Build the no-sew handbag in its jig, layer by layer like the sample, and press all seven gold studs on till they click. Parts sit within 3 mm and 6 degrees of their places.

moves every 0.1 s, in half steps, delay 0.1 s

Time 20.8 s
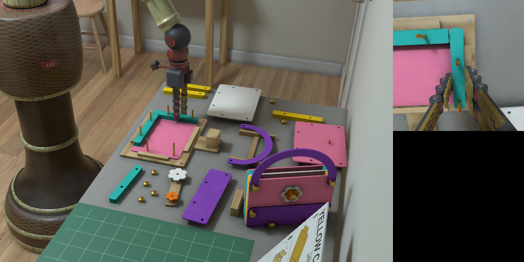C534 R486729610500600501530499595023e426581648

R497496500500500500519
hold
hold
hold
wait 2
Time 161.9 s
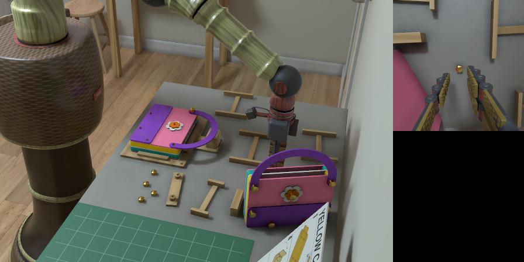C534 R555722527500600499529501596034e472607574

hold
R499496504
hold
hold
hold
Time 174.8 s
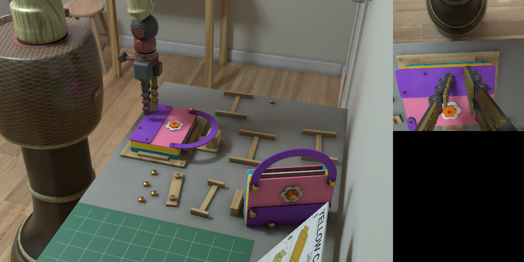C534 R463715599500600500529500596025e436546607

R576466533500490500500
R596484539500488500500
R602496540500488500500
R602502540500486500500
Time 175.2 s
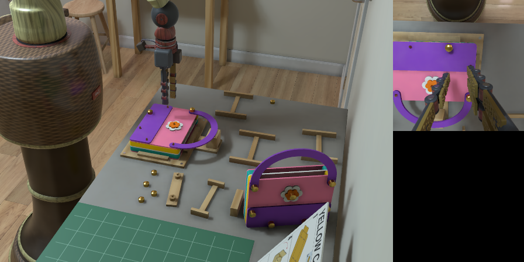C534 R480709606500600499522501598034e438544614

R600502540502486500500
R597506541502484500500
R597510541502484498500
R599512540502484498500
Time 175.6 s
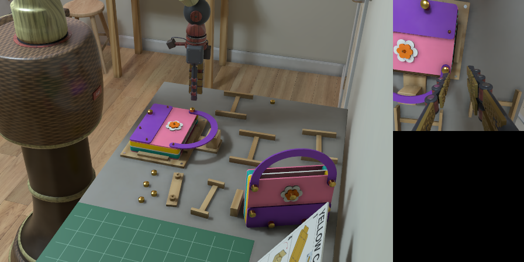C534 R503711616499600499510501599034e449550620

R600512540500484498500
R600512538500484498500
R599514540502484498500
R599514540502484498500
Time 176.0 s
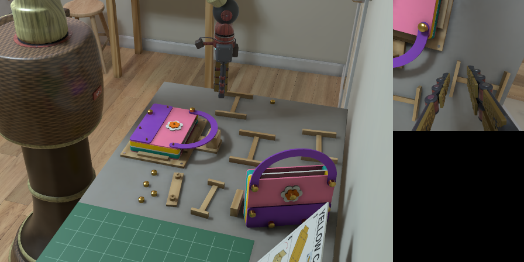C534 R525715625499600499498501600034e460560625

R598514539502484498500
R596514537502486498500
R592516538500488498500
R587514535500488498500
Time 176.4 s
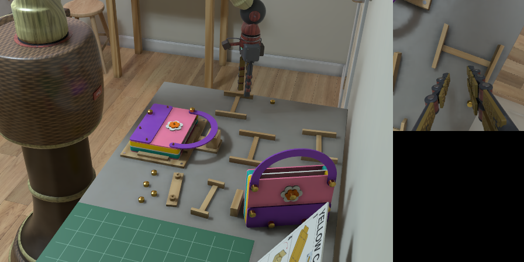C534 R547719634498600499487501599034e471574630

R583512534502490498500
R573510527502492498500
R560510524502494498500
R543506518502496498500
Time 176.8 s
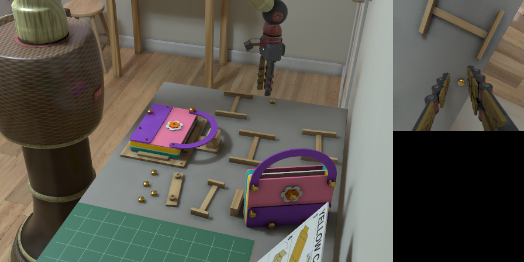C534 R565722641498600499480501598034e479589634

R527502511499496496500
R511498504
hold
hold
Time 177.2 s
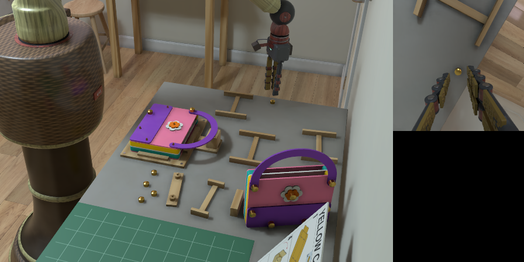C534 R570723643499600498478501598034e482596636

hold
hold
hold
R502510498502500500500
R503526497504500499500
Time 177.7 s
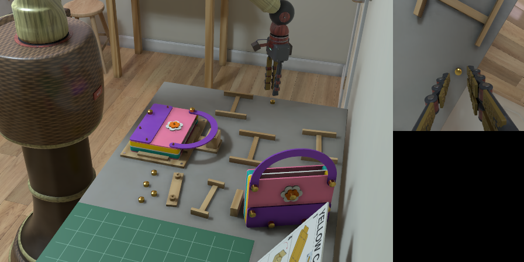C534 R570723643500600498478501598034e482596636

R502538498
R500536500
R496528501
R496518499
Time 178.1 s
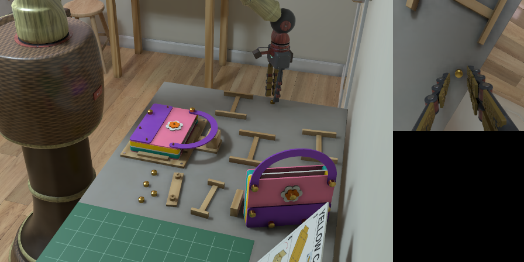C534 R571731643499600500478500598034e483603635

R498506498
hold
hold
hold
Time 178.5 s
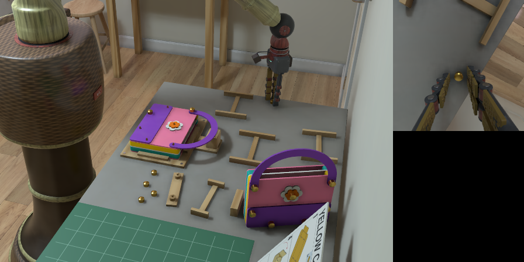C534 R571734643500600500478500598034e484605636

R496496499500500500466
hold
hold
hold
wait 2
